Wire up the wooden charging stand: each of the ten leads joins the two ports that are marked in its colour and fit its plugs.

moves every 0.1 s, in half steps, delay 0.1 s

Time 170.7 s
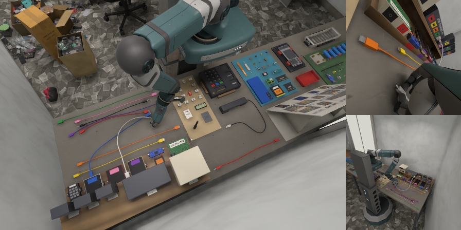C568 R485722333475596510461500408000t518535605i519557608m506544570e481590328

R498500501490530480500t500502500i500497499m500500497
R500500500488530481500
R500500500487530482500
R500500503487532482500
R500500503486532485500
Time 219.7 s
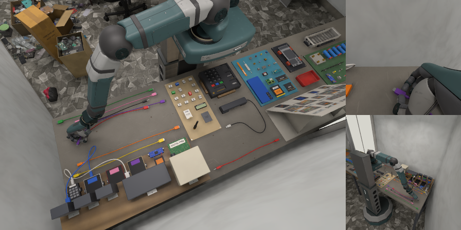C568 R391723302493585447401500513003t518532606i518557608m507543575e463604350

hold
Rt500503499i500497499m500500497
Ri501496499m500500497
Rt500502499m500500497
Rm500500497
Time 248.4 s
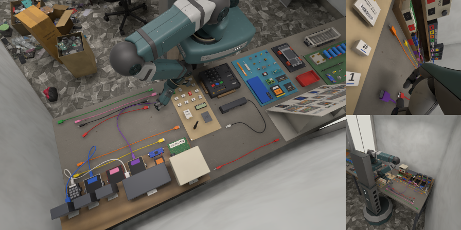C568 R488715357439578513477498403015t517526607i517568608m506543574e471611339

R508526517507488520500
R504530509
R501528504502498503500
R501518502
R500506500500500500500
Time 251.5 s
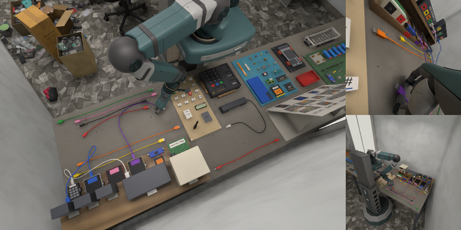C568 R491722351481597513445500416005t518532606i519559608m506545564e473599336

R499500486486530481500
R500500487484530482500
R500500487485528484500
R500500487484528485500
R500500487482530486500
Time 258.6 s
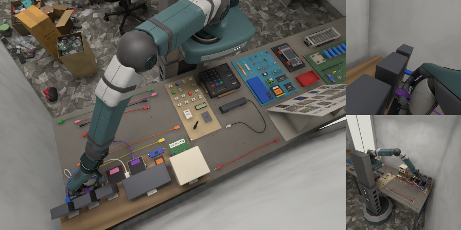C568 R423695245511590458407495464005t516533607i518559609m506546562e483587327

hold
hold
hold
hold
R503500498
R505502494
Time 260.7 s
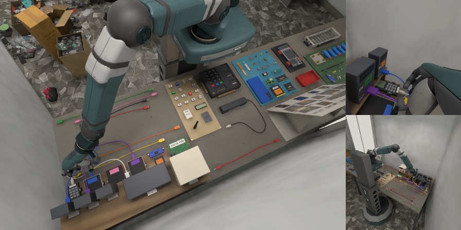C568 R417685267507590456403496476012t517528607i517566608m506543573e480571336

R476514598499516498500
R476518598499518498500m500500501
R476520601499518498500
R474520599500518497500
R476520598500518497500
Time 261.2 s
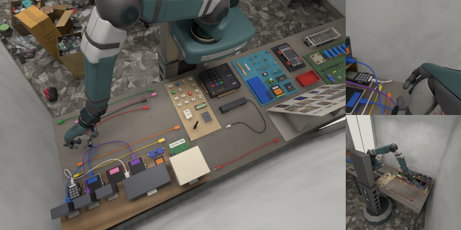C568 R410690293501589455400497493011t518528607i517566608m506543574e473568346

R476520598499520498500
R476520601499520498500
R476520601499520498500
R476520601500520500500
R476520601500520500500
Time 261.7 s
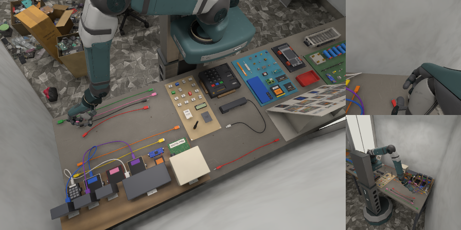C568 R404695320493589454401499512011t518528607i517566608m506543574e466569358

R476520598499522498500
R476520595499520498500
R478518591500520500500
R481514582498518501500
R485512566500514500500
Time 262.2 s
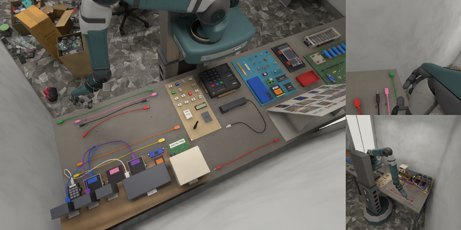C568 R398700344485588454405500530011t518528607i517566608m506543574e461572370

R490508540500508500500
R496504515
hold
hold
hold
hold
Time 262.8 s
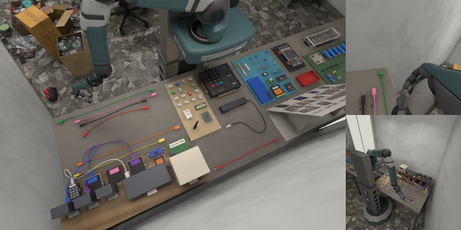C568 R397701349484588455406500533011t518528607i517566608m506543574e460573372

R494518479497500500500t500502499i500498499
R490540457494498502500t500504498i501495498m500500498
R488556441491498504500t500502499i500498499m500501500
R488562437491498504500t500500501i500500501
R490562447492498503500m500500501
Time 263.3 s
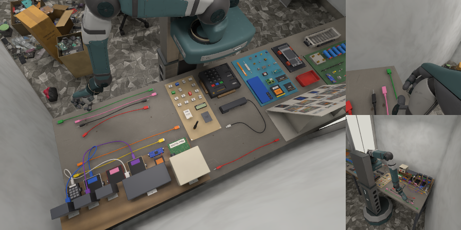C568 R394712338483585449405500531008t518531606i518563607m506544573e458586366

R492556463494498502500t500499501i500501501
R497544480
R500532493498500501500
R499518498
hold
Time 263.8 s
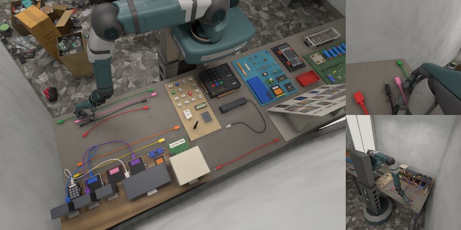C568 R393723332483583447405500531009t518530606i518564608m506543574e458598363

hold
Rt499505500i500495500
Rt500505500
hold
Ri501495500
Ri501495500
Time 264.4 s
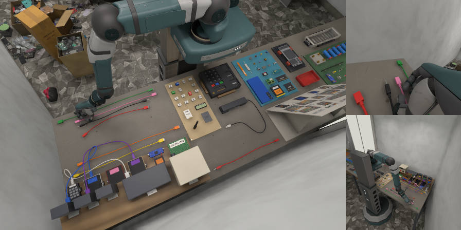C568 R393723332483583447405500531003t518534606i518560608m506543574e458598363

Rt500501500
Rt499502500i500495500
Rt499503500i500495500
Rt499504500i500495500
Ri501495499
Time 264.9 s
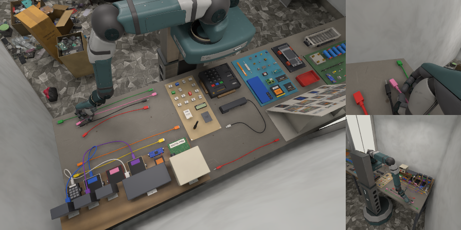C568 R393723332483583447405500531000t518536606i519553608m506543574e458598363

Rt500503500i501495499
Rt500504500i501495498
Rt500504500
Rt500500499i500499499
Rt500502498i501496497
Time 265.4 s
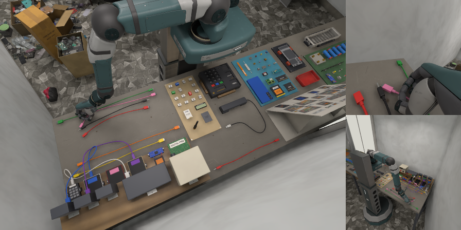C568 R393723332483583447405500531000t518538607i519551609m506543574e458598363

Rt500505497i501494496m500500497
Rt500506497i501493495
Rm500500497
Rm500500497
Ri499494496m500500497
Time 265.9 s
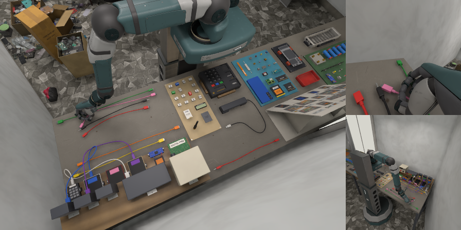C568 R393723332483583447405500531000t519538606i522550608m507543571e458598363

Rm500500497
Rm500500497
R500500500m500500497
R491492494502498499500t500506497m500500497
R480482487506494498500m500500497
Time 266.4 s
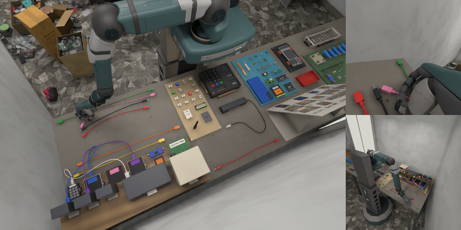C568 R393723332483583447405500531000t518538606i520550608m507543566e458597363

R468482477509490498500t500505498m500501498
R462490469510488497500t500503498i500496497
R464496462510488497500t500503499m500501501
R469498458510486497500m500500502
R475502456512486499500
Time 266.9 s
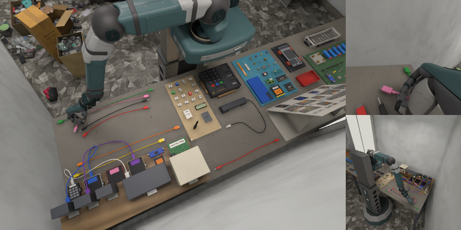C568 R384720324490588453402500521000t518537606i519550608m507544564e458599360

R480504457510486500500m500500502
R486510465507488500500
R492516479506492498500
R496510491504496499500
hold
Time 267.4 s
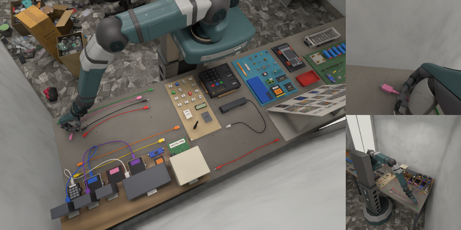C568 R380723316496591459401500510000t518537606i519551608m507544566e460605358

hold
hold
hold
Rt500502499i501497498m500500501
Rt500499500i500503499m500499503
Rt500494501i499511500m500499504
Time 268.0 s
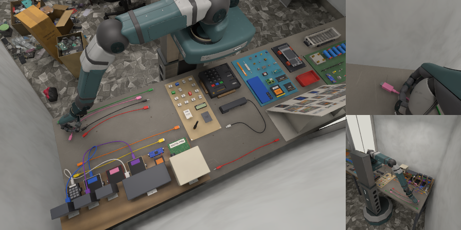C568 R380723316496591459401500510000t518537606i519550608m507544567e460605358

R502500499500500500500t500491501i498515500m500500503
Rm500500502
R500500500t500494500m500500505
Rt500496500
hold
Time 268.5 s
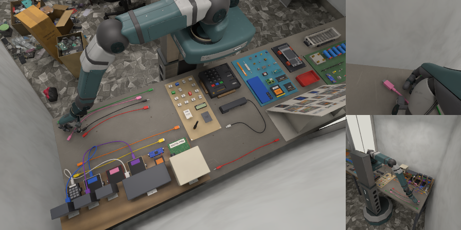C568 R380723316496591459401500510011t518529607i518565608m507543573e460605358

Rt499498500
hold
R501496494
R497488480500496500500
R495482466t500501500
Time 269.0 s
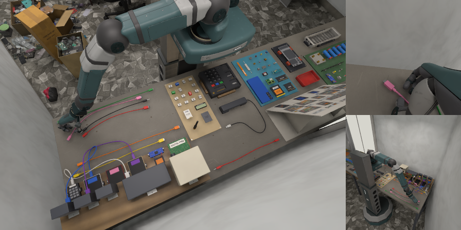C568 R380722314497591460400500509013t517527607i517566608m507543575e460605357

R496486461500494500500
R498494467t500502500
R498498481
hold
hold
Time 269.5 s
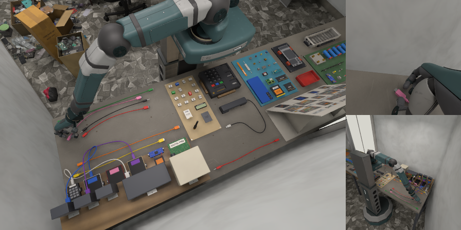C568 R379720307498591459400501506011t517528607i517566608m507543575e461606354

R500506500494506502500t500499500
R498512501487510502500t500501500i500499500
R500514503487512502500
R498510501487512502500
R498508501488510501500
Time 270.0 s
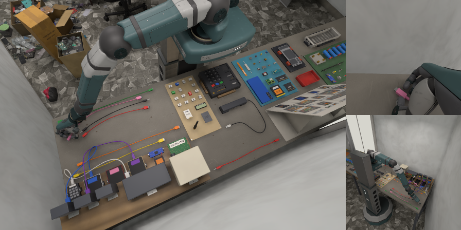C568 R379722307493587451401500514010t517529607i518565608m507543575e461609355

R498508501491508502500
hold
hold
R500504500500500500500t500504500i500495500
hold
R501502502i501495500
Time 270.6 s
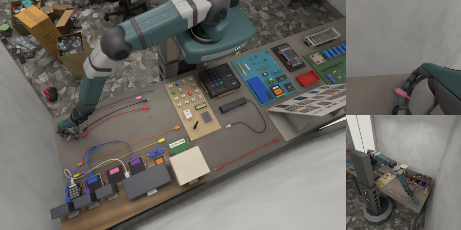C568 R378723307490585448402500518008t518530606i518563608m507543575e461610355

Rt500503500i501495500
Ri501495500
Ri500495500
Rt500499499i500499499m500500499
Rt500501498i500498498m500500497
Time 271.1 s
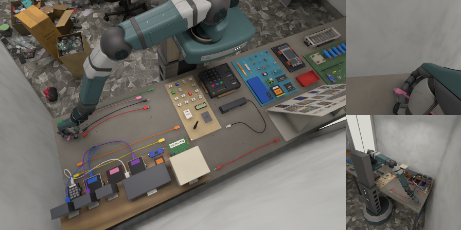C568 R378723307490585448402500518002t518533607i518557608m507543575e461610355

R502502499
Rt500504499i501497499m500500497
Rt500503500m500500497
R499500498509494498500t500501500i500498500m500500497
R499500498518486497500m500500497
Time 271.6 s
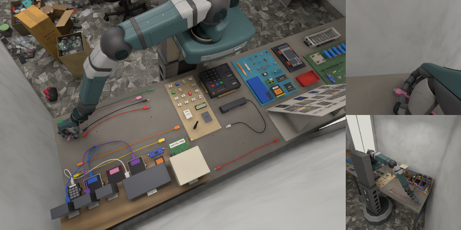C568 R379723307491585449402500517002t518534606i519557608m507543570e461610355

R499500498520482497500
R500500500522480499500
R502504499520480500500
R502508499517482500500
hold
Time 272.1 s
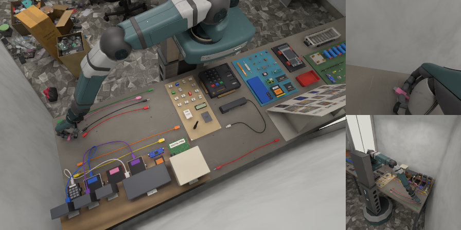C568 R379723308499594465400499500002t518534606i518557608m507543568e461610355

hold
R502508499502500499500
Rt499502499i500497499
Rm500501499
Rt499505498i501495498
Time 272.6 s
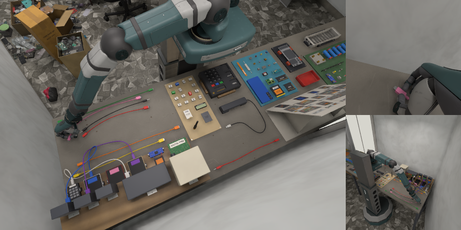C568 R379723308501595467400500497002t519534606i518557607m507543568e461610355

Rt500512494i502488494
R503502498t501519489i504482488m500500499
R509478488500498500500t502521487i505480486m500500497
R517450480500496500500t503522486i505479485
R530426473500494500500t502519489i504482488m500500497
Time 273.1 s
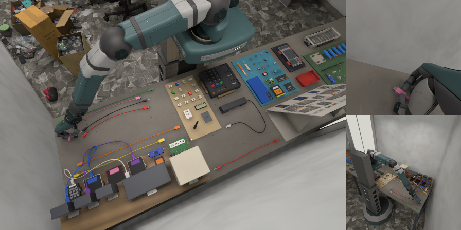C568 R380720306501595468400500496002t518534606i518557608m507544565e462604353

R544418469500492500500t501515492i503485491m500500497
R558420467498492501500t501513493i503487492m500501498
R568424467498490501500t501515491i503485490
R573426468500490500500t502518490i504483489
R576428468500488500500t502520488i504482487
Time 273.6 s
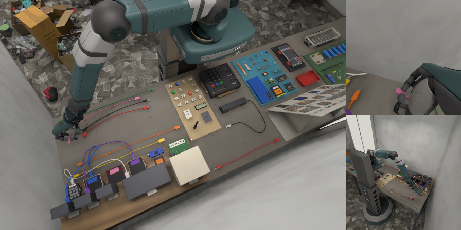C568 R394699299502594467401498488002t518534606i518557608m507545562e468578349

R584440472498488501500t503522486i505480485
R593458478498488501500t503523485i505479484
R602484489498488501500
R605508496498488501500
R602528499500488500500
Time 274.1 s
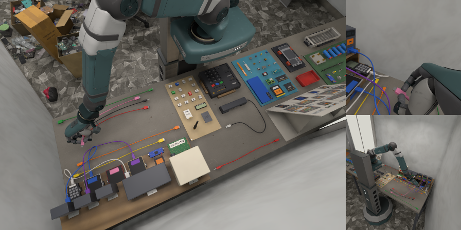C568 R418688294504594466403496478002t518534607i519557608m507545562e477562345

R595544496500488500500
R576564481498488501500t502521486i504480485
R552578463498488501500t502517490i504483489m500500499
R528582451498490501500t501513493i503487492
R509576446498490501500t501512494i502488493
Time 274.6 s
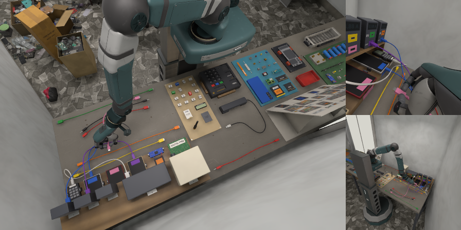C568 R438704289506594466406494467002t518534607i518557609m507545562e479575335

R496558445498492501500t501514492i503486491
R488536451t502516490i504484489m500500501
R491518472500498500500t502518489i503482487
R496504491t503520487i504480485
Ri505481486
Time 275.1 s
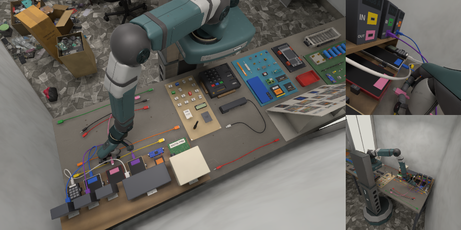C568 R437715278508594466408494462002t518534606i519557609m507545562e479586331

R500498500t502516491i503484489m500500499
Rt501512494i502488492
Rt501511494i502489493
Rt501512494i501488493
Rm500500501
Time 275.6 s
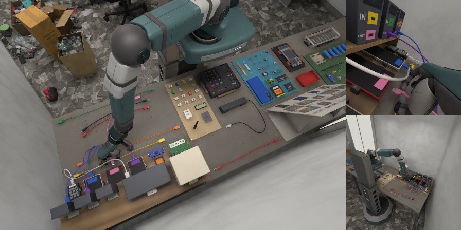C568 R437715278508594466408494462002t517534606i520556608m507545561e479586331

hold
hold
hold
R503500490500500500500
R507500482499498498500
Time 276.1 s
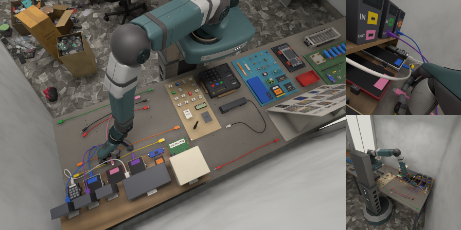C568 R437715278508594466408494462002t517534607i519556609m507545562e479586331

R506500485
R502500493
R501500494
hold
R502500496
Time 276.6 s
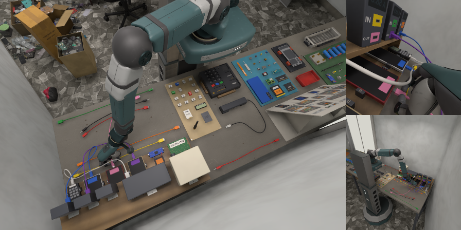C568 R438715275509594466408494462002t517534607i519556609m507545562e480587330

R504500495t502514492i503486491
R502500493t503516491i503484490
R501500494498500501500t503519489i504482488
R501502494t504521488i505480486
R502502493500500500500t505522486i505478484
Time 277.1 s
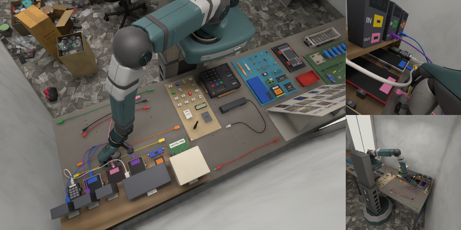C568 R438715275508593465408494462002t516534606i519557609m507545562e480587330

Rt505523485i505477483
hold
hold
hold
R500500497
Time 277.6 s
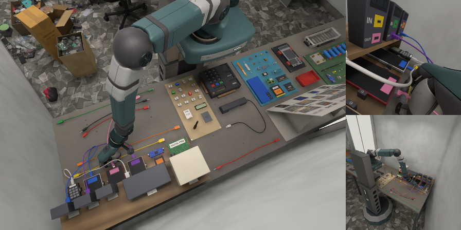C568 R438715274509593465408494462001t515535606i519557610m507545562e480587329

hold
hold
R500500500
R498498504
R498498507
